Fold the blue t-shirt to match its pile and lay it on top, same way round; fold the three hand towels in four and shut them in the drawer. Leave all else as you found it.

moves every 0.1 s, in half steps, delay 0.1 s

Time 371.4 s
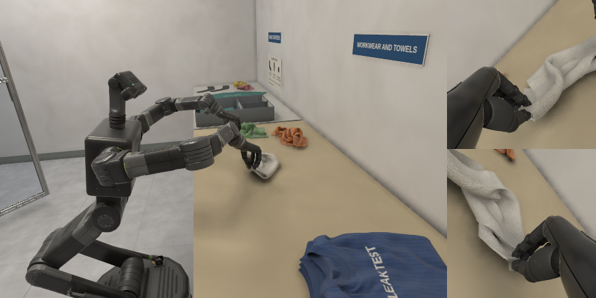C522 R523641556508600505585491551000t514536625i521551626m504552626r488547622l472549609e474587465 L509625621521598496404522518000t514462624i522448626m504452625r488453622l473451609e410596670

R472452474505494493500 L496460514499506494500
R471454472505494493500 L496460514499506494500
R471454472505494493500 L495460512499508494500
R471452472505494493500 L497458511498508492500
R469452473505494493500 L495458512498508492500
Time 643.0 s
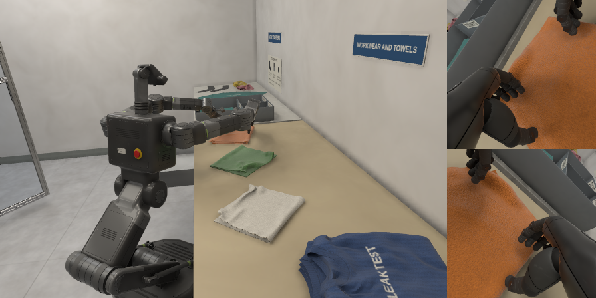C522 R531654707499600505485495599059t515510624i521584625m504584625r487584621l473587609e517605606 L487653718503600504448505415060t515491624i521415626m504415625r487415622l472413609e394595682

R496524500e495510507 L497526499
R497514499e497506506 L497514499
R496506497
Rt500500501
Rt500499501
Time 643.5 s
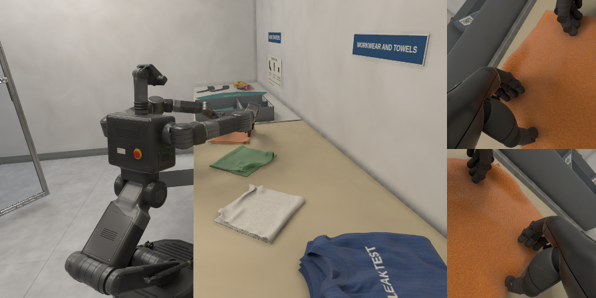C522 R531658707500600505485495599059t515510624i521584625m504584625r487584621l473587609e517606606 L487657718503600504448505415060t515490624i521415626m504415625r487415622l472413609e395597682

hold
Rt500507500i500494500m500495500r500494500l500494500 Lt500494500i500505500m500506500r500506500l500506500
Rt500511500i500489500m500489500r500489500l500489500 Lt500488500i500510500m500511500r500511500l500512500
Rt500511500i500488500m500488500r500488500l500488500 Lt500487500i500511500m500512500r500512500l500512500
Rt500511500i500488500m500488500r500489500l500489500 Lt501489500i500512500m500512500r500512500l500511500
Rt500510500i500494500m500495500r500496500l500495500 Lt501490500i500506500m500505500r500506500l500505500
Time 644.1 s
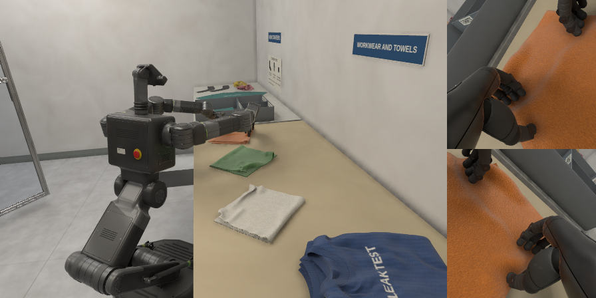C522 R531657707500600505485495599040t515518625i521573626m504573625r487573621l473575609e517606607 L487657717503600504448505415041t514481624i521425626m504426625r487426622l472426609e395598682

Rt500504500i500495500m500495500r500496500l500496500 Lt500498500i500507500m500505500r500505500l500503500
Rt501505500 Lt500497500
Rt501505499i500496499m500498500r500494500l500494500 Lt501500500i500503499m500501500r500503500l500502500
Rt501514497i499492498m500497499r500493500l500493500 Lt501491498i500506498m500502499r500505500l500506500
Rt502519494i499489497m500495498r500493500 Lt502483496i500510497m500505498
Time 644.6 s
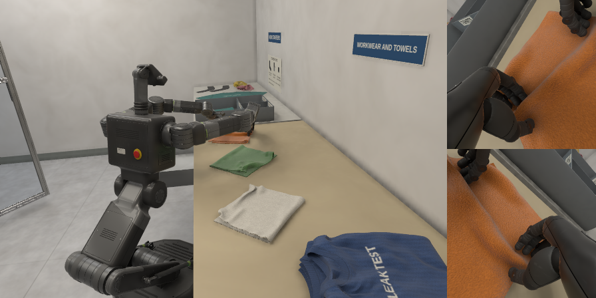C522 R531657707499600505485495599026t515525624i521566625m504567625r487566621l473567609e517606607 L487657718503600504448505415030t515477624i521432625m504432625r487434622l472431609e395598682

Rt501513496i500493498m500496499l500497500 Lt502478494i500512497m500506498
R501500497500500500500t500504499i500497499m500498500r500496500l500498500 Lr500502500
Rt500498501i500499500l500498500 Lt500492498m500503500r500503500l501502500
Rt500496502i500500501m500501501 Lt500498500i499504499l500503500
Rr500497500l500498500 Lt499501501i499503500r500503500
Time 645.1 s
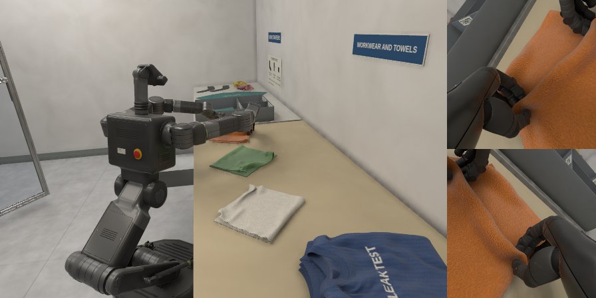C522 R530658708499600505484495599012t516535622i521561624m504563624r487561622l473562609e517606607 L487658718503600504448505415010t516462621i521438624m504436624r487439622l472437609e395598682

Rt500497501m500500501r500497500 Lt499502501m500501500l500502500
Rr500496499l500498500 Lt499503501i500502500r500502500l500502500
Rt499498501 Lt500503501i500501500m500501501
Rt499498501 Lt500504501
Lr500501500
Rl500499500 Li500501500
Rm500499500 Lr500501500l500501500
Lt499502501
hold
Rr500497500 Lt499502501
Lr500501500
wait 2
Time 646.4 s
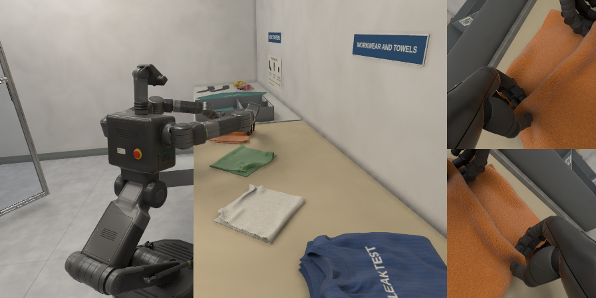C522 R530658708499600505484494599015t516532624i521561625m504562625r487557622l473558609e517606607 L487657718503600504448505415015t516468624i521439625m504437625r487443622l472442609e395597682

Lm500501500
hold
hold
Ll501501500
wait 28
Rt500503500i500497500m500499500 Lt500497499i500503499m500502499
Rt500508498i500494499m500497499 Lt500492498i500506499m500503499
Rt501515495i500491497m500495498l500499500 Lt501486496i500509498m500505499
Rt501515495i499491497m500495498r501497499l500498500 Lt501486496m500504499
Li499509497m500505498r500502500l500501500
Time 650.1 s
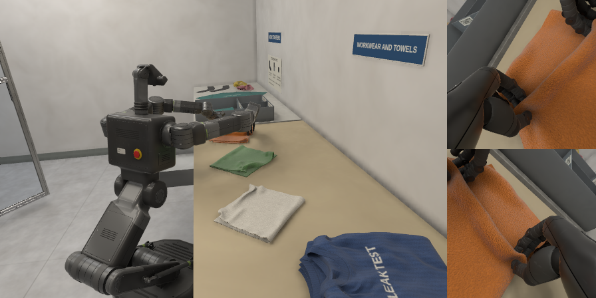C522 R530658708499600505484494599007t516536623i521557624m504559624r487557622l473557609e517606607 L487657718503600504448505415008t516463623i521440625m504439625r487444622l473442609e395597682

Lt501488496i499510497l500502500
hold
Rt501513496m500496499 Lt501488496
Ri500492498r500497500 Lt501487496m500505499r500501500
Rl500499500
Rt501513495i500491497 Li499510497l500501500
Rt501514495m500495499r500497499l500498500 Lt501486495i499511497m501505498r500502499
hold
Rr500497499 Ll500501500
Rt501515495i499491497r500497499 Lm500505498
R500498496 L494500501
R501482497r500497499 L493482499
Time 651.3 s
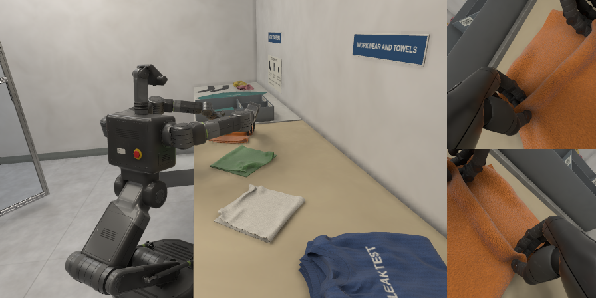C522 R530657708499600506484494599006t516536624i521556625m504558625r487555622l473554609e517606607 L487657718504600504448506415007t516463624i521442626m504441625r487447621l473446609e395597682

R501462497m501495498l500499500 L493462499
R501444497 L493446499i499511496m500505498
R500440496t501515495i500490497r500499500 L494440501t501486495r500501500l500501500e502468495
R500440496m500495498 L495442498
R500442496r500499500 L495444498i500511496
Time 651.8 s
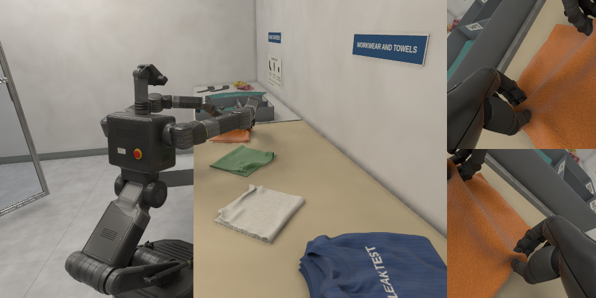C522 R531646707499600505485495599005t516537624i522556626m504558625r487552622l473553609e517601606 L487646718503600504448505415005t516463623i520442626m504442625r487448621l473446609e394591682

R499438494t501516494m500494498l500499500 L495440496
R498434492i498490496r500499500 L494434494
R498428488 L495428491
R497426486i499489496e495460503 L492430490
R498428488 L492430490
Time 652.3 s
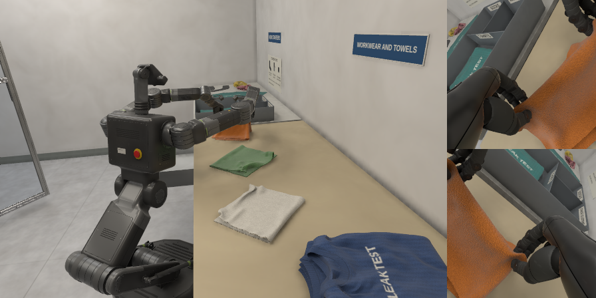C522 R530630706499600505485495599005t516537624i521556625m504557625r487551622l473552609e517593605 L487630716503600504448505414005t516463623i521442626m504442625r487448621l473447609e393584680

R498428488 L494432489
R496428489 L494430489e507466485
R497432490r500499500 L495434491
R498456492 L494454494
R499480494
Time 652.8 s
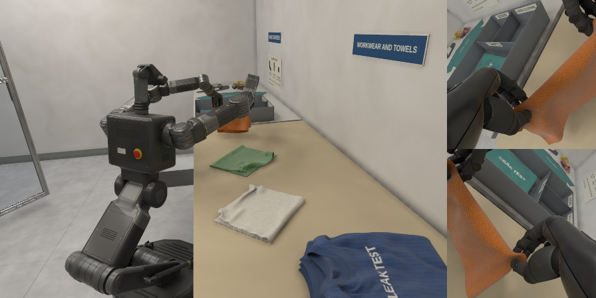C522 R530615704499600505485495599005t517537624i522556626m504557626r487550622l473552609e515585605 L486614714503600504448505415005t516463623i521442626m504442625r487448621l473447609e393576677

hold
hold
hold
hold
hold
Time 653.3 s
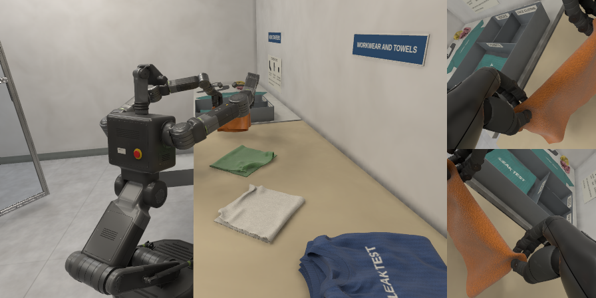C522 R530614704499600505485495599005t517537624i522556626m504557626r487550622l473552609e515585605 L486614714503600504448505415005t516463623i521442626m504442625r487448621l473447609e393576677

hold
hold
hold
hold
hold
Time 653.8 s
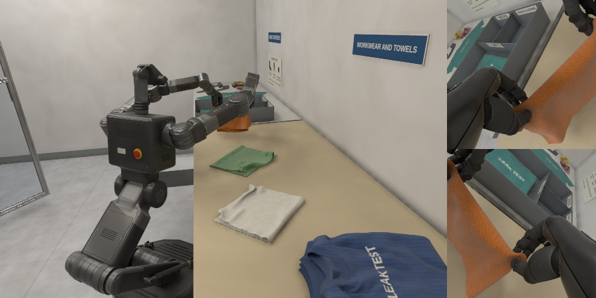C522 R530614704499600505485495599005t517537624i522556626m504557626r487550622l473552609e515585605 L486614714503600504448505415005t516463623i521442626m504442625r487448621l473447609e393576677

hold
hold
hold
hold
hold
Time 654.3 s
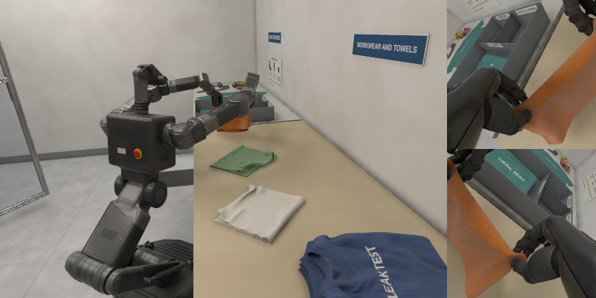C522 R530614704499600505485495599005t517537624i522556626m504557626r487550622l473552609e515585605 L486614714503600504448505415005t516463623i521442626m504442625r487448621l473447609e393576677

hold
hold
hold
hold
hold
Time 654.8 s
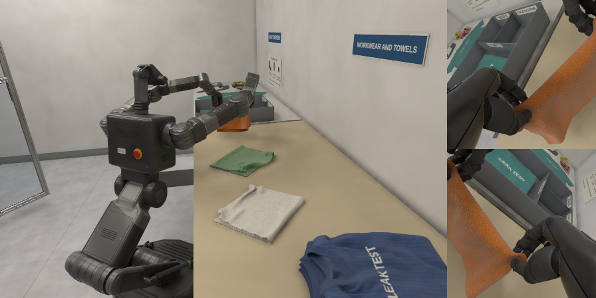C522 R530614704499600505485495599005t517537624i522556626m504557626r487550622l473552609e515585605 L486614714503600504448505415005t516463623i521442626m504442625r487448621l473447609e393576677

hold
hold
hold
hold
hold
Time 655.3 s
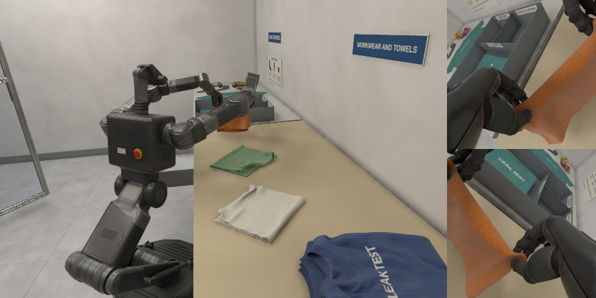C522 R530614704499600505485495599005t517537624i522556626m504557626r487550622l473552609e515585605 L486614714503600504448505415005t516463623i521442626m504442625r487448621l473447609e393576677

hold
hold
hold
hold
hold
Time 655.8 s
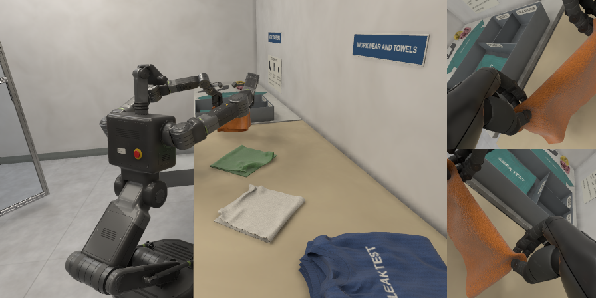C522 R530614704499600505485495599005t517537624i522556626m504557626r487550622l473552609e515585605 L486614714503600504448505415005t516463623i521442626m504442625r487448621l473447609e393576677

hold
hold
hold
hold
hold
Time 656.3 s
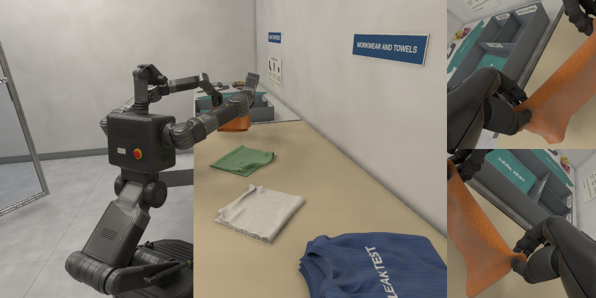C522 R530614704499600505485495599005t517537624i522556626m504557626r487550622l473552609e515585605 L486614714503600504448505415005t516463623i521442626m504442625r487448621l473447609e393576677

hold
R495498496 L492498498
R476498481500504500500 L474500487502502499500
R456500465500506500500 L455500477502506499500
R441500455500508500500 L442500470500508500500
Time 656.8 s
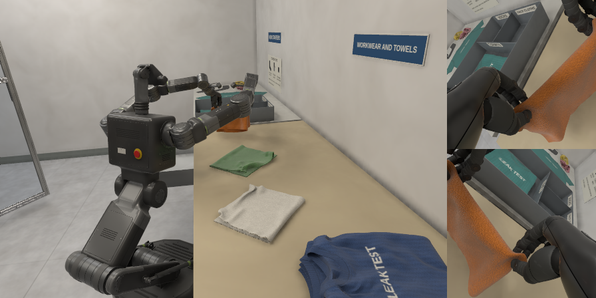C522 R526615701499600505487495599005t516537624i522556626m504557626r487550622l473552609e518585600 L482615712503600505447506416005t516463623i521442626m504442625r487448621l473447609e388575680

R438500454500508500500e527490442 L441502466500508500500
R439502456500508500500e520484453 L441504466500508500500
R441502455500508500500 L443504467498508501500
R439504456500508500500 L443502467498508501500e443490513
R441502455500508500500 L443502467498508501500
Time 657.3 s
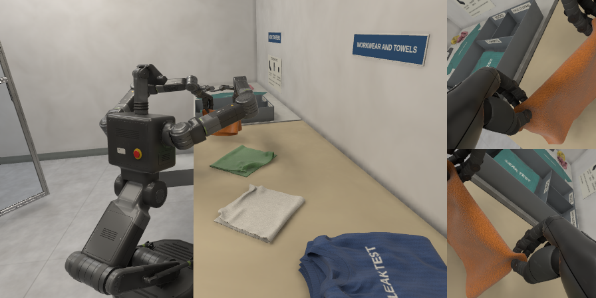C522 R511616690500600506494494600005t516537624i522556626m504557626r487550622l473552609e524582586 L469616703504600504441506419005t517463623i521442626m504443625r487448621l473447609e372573685

R439502456500508500500 L442502468500508500500
R439502456498508501500 L443504467500508500500
R439504456498508501500 L443502467500508500500
R441502455498508501500 L443502467498508501500
R441502455500508500500e501484481 L443502467498508501500e448498501
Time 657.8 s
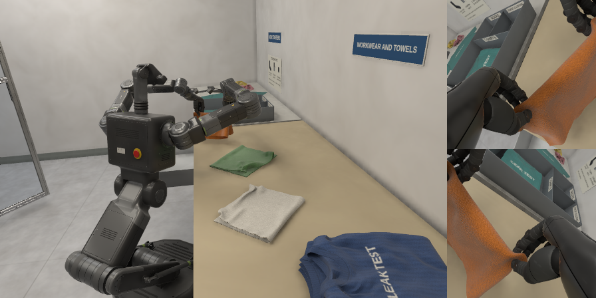C522 R497617679500600505501495600005t516537624i522556626m504557626r487550622l473552609e526580579 L455617695504600504436506424005t517463623i521442626m504443625r487448621l473447609e358572687

R439500456499508498500 L443502467499508503500
R439502456499508498500 L443502467501508502500
R442502457498508501500 L445502466500508500500
R442502457498508501500 L445504466500508500500
R442502457500508500500 L446502468498508501500
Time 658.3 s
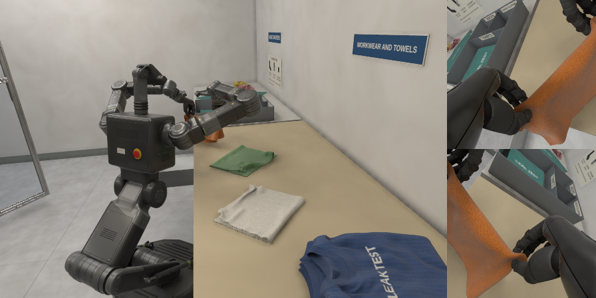C522 R482618668500600505508495600005t515537624i522556626m504557626r487550622l473552609e525576576 L441618687504600504431506428005t517463623i521442626m504443625r487448621l473447609e345573687

R439502456500506500500e491478500 L443502467498510501500
R441502455500506500500 L443502467498510501500
R442502457497508499500 L443502467500508500500
R446504459498508501500 L449502469501506502500e453502489
R465502474 L466502480501504502500
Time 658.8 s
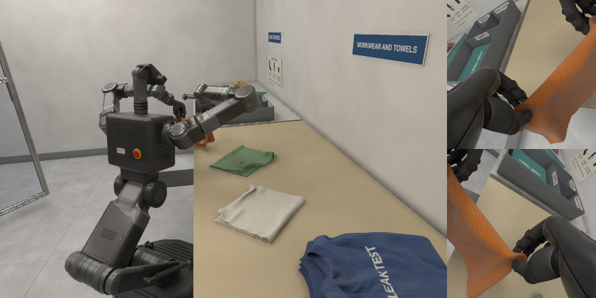C522 R467619657501600506515494599005t515537624i522556626m504557626r487550622l473552609e523571577 L427619678505600504426506433005t518463623i521442626m504443624r487448621l473447609e331574685

R486500487
hold
hold
R502498499499500498500
hold
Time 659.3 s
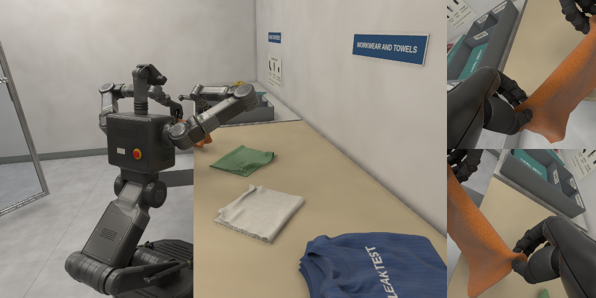C522 R466620656501600505515495599005t515537624i522556626m504557626r487550622l473552609e523571578 L426620678504600504425505434005t518463623i521442626m504443624r487448621l473447609e330574685

hold
hold
hold
B499504496
B496511489
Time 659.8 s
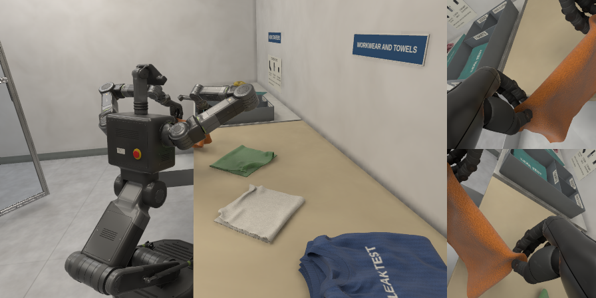C522 R466620656501600505516495599005t515537624i522556626m504557626r487550622l473552609e522570577 L426620677504600504425505434005t518463623i521442626m504443624r487448621l473447609e330574685

B493519481
B491527474
B489535468
B488542461
B486547455
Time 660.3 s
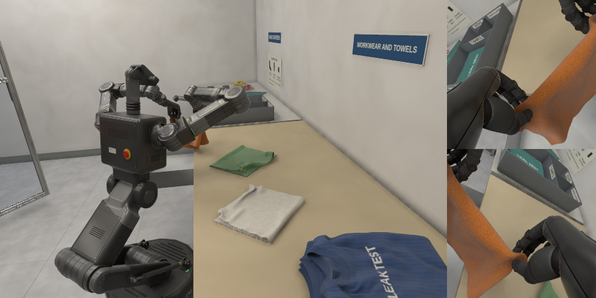C522 R458619651502600505525494597005t515537624i522556626m504557626r487550622l473552609e507570568 L421620677504600504419505442005t518463623i521442626m504443624r487448621l473447609e326574694

Rt502516494 B484553449
Lt499486495 B483558444
B482563440
B481566437
B480569434
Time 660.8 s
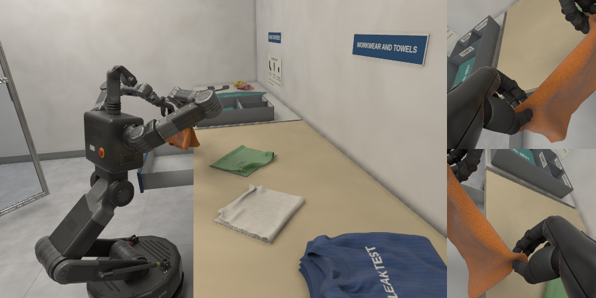C522 R443619645503600505544494590005t514537624i522556625m504558626r487550622l473552609e474570554 L411620677505600503409505459005t519462623i521442626m504443624r487448621l473447609e322574713

B480571432
B480574430
B480574430
R498498501 B480574430
B480573431
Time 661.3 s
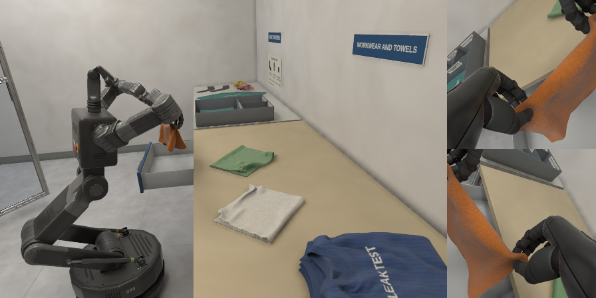C522 R423619642504600504565494576005t513537624i522555625m504558626r487550622l473552609e430571546 L400620681505600501402505483004t520462623i521442626m504444624r487448621l473447609e322574738

B480570433
Li499512496 B481567436
Lm501504499 B482564439
B483560443
Lt497486495 B484555447
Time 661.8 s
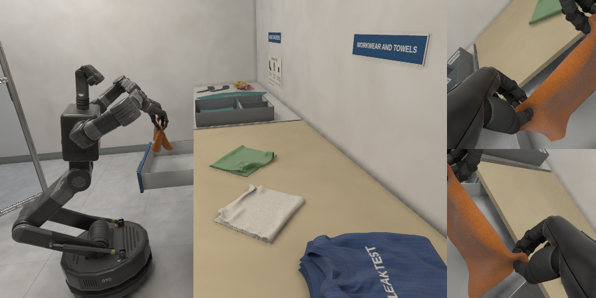C522 R404619644505600503580494560004t512537624i522555625m504558626r487550622l473552609e390570548 L391620687506600500400506505004t520462623i521442626m504445624r487448621l473447609e327574759

Lr500501500 B485549452
Ll500501500 B487543459
Rm500493497 L501496497 B489536466
Li499513496 B491529472
B493521479
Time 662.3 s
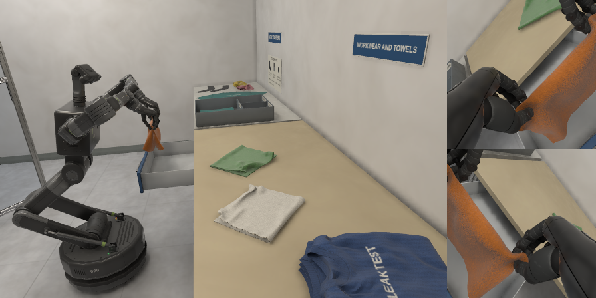C522 R393619647505600502588495548004t512537623i522555625m504558626r487550622l473552609e365571554 L386620692505600499402506519003t521461624i521441626m505445625r487449621l473448609e333574772

Rl500499500 Lm500504499 B495514486
Lt496485495r500501500 B497507493
hold
Li500513495m500504498l500501500
Lt497484494i500514495r500501500
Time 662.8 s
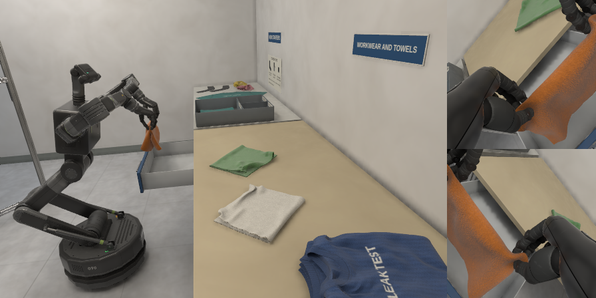C522 R391620647505600502589495546004t512537623i522555625m504558626r487550622l473551609e361571555 L385620692505600499403505522003t521461624i521442626m504445625r487450621l473448609e334574774

Lm500505498
Lt496484494
hold
hold
R497498499 L497498499l500501500
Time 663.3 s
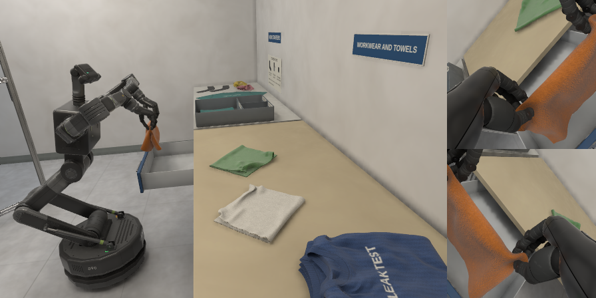C522 R391619647505600502589495546004t512537623i522555625m504558626r487550622l473551609e361570555 L385620692505600499403505522003t521462624i522442626m504445625r487451621l472449609e334574774

hold
hold
hold
hold
hold
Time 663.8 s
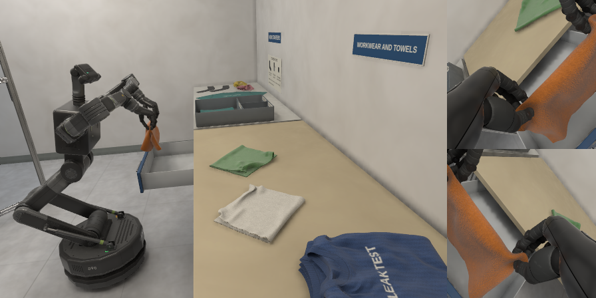C522 R390619647505600502589495546004t512537623i522555625m504558626r487550622l473551609e361570555 L385620692505600499403505522003t521462624i522442626m504445625r487451621l472450609e334574774

hold
hold
hold
hold
hold
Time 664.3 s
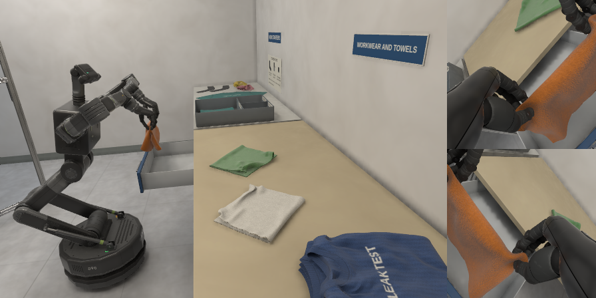C522 R390619647505600502589495546004t512537623i522555625m504558626r487550622l473551609e361570555 L385620692505600499403505522003t521462624i522442626m504445625r487451621l472450609e334574774

hold
hold
hold
R508524498498500513500 L509524500498500513500
R517550498496500525500 L518550499498500526500
R524566498495500532500 L525566500498500533500
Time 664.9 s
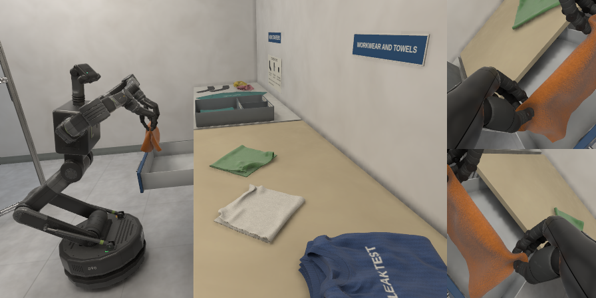C522 R392624647497600501589503546004t512537624i522555625m504558626r487550622l473551609e363573556 L386624692497600498402498522003t521462624i522442626m504445625r487451621l472450609e337577773

R524566498496500534500 L523566501496502534500
R520564498496500534500 L521564500496502534500
R520564498496500534500e527530520 L520564498496500534500e533532482
R520564498495500532500 L521564500498500533500e535530476
R521566497495500532500 L521566500496500534500e533532477
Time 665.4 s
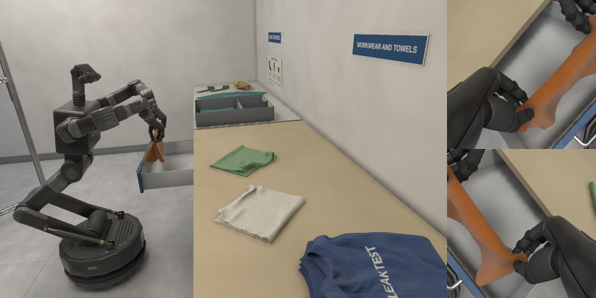C522 R397641647467594497584530545004t512537624i522554625m504557625r487550622l473551609e370581561 L391641691468595496408469523003t521463624i522443626m504446625r487451621l472450609e345585769

R521568497495500532500 L521566500496500534500
R521566497495500532500 L522566499495500532500
R521566497495500532500 L522568499497502531500
R520562498497500531500 L519564501497500531500
R511540499497500520500 L512540500498500522500r500501500
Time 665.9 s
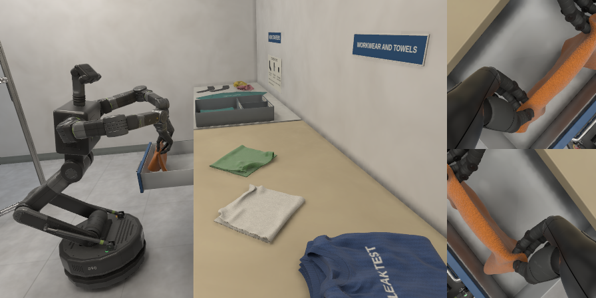C522 R401658646442581493571555543004t513537624i522554625m504557625r487550622l473551609e377593568 L396658691442581493420445525003t520463624i522443626m504446625r487451621l472450609e354595762

L503514501
hold
hold
R499500498
hold
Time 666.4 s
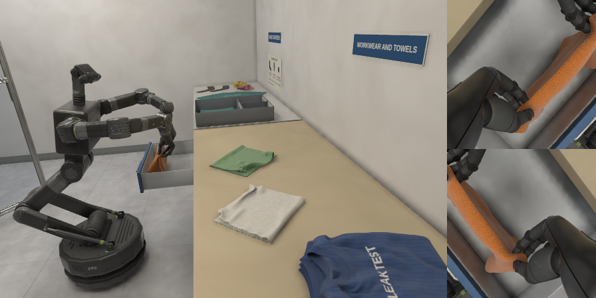C522 R402659646439579493570557543004t513537624i522554625m504557625r487550622l473551609e377594570 L396659691439579492422442525003t520463624i522443626m504446625r487452621l472450609e355597760

hold
hold
R497496499
hold
hold
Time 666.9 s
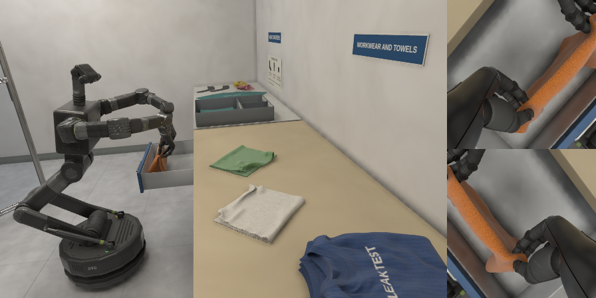C522 R402660646439579493570557543004t513537624i522554625m504557625r487550622l473551609e377594570 L396659691439579492422442525003t520463624i522443626m504446625r487452621l472450609e355597760

hold
hold
hold
hold
hold
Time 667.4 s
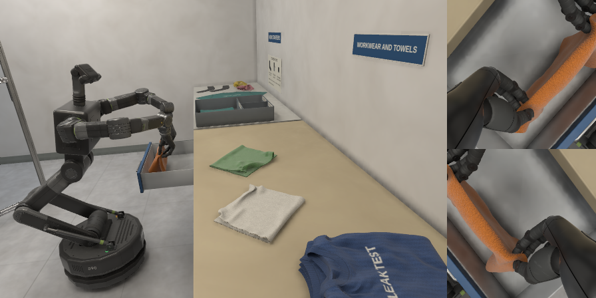C522 R402660646439579493570557543004t513537624i522554625m504557625r487550622l473551609e377594570 L396659691439579492422442525003t520463624i522443626m504446625r487452621l472450609e355597760

hold
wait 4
R502510499 L503512501
R506524499 L505524502
R509534500e507514512 L508532502
R510532501 L508532502
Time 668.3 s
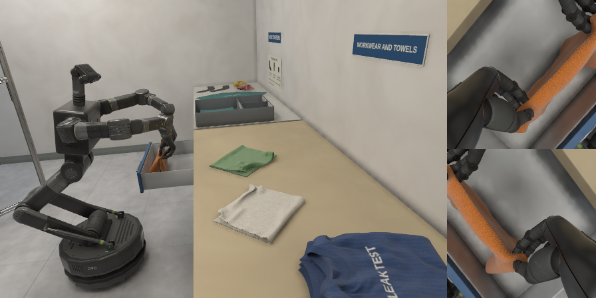C522 R403664646439579493570558543004t513537624i522554625m504557625r487550622l473551609e378596571 L398664691439579492422442525003t520463624i522443626m504446625r487452621l472450609e356599760

R514528501 L514528504501500497500
R519524501499500498500 L518526504
R522522502500500496500 L523522504501500497500
R522522502 L523522504500500496500
R523524501500500496500 L523522504
